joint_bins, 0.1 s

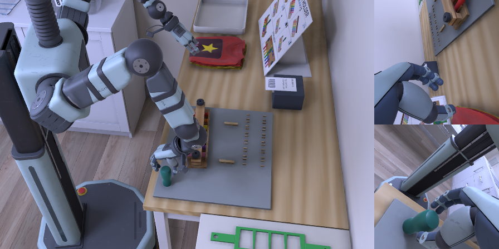R joints 127 1 -13 109 -31 -51 -145, 347 -219 860, -1 -1 -100, -88 47 0, 43, tips 12 11 104, 20 67 105, 5 67 105, -9 34 55. L joints 154 43 -12 125 -12 8 -111, 481 310 932, 45 27 -85, -50 86 0, 36, tips 13 -15 104, 20 -64 105, 5 -64 105, -8 -34 56. Torso joints 712. Base. Camera 379 -1062 1908, 4 70 -71, 100 -9 -4

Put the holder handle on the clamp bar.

127 128 128 128 128 128 128 138 128 128 128 128 128 128 128 128 128 128 128 128 128 128 128 128 128 128 128 114 128 128 128 128 128 128 128 128 128 128 128 128 128 128 128 128
